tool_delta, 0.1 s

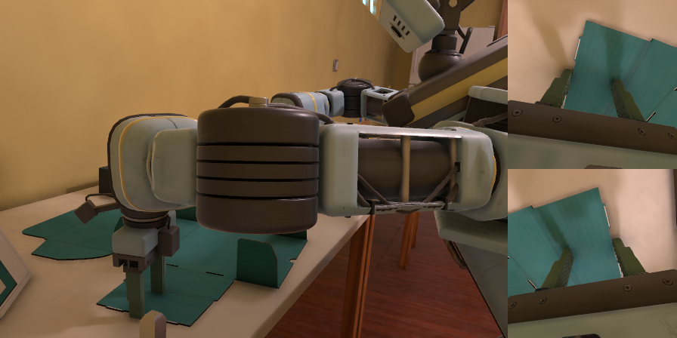R 23 341 1130, -2 100 -6, 39 6 92, 61. L -136 341 640, 2 100 6, 22 -6 97, 61. Base. Camera 1135, 1 21 98, 100 -6 0

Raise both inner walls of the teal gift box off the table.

R500496502503494499499 L500504502498494500499 B500500500
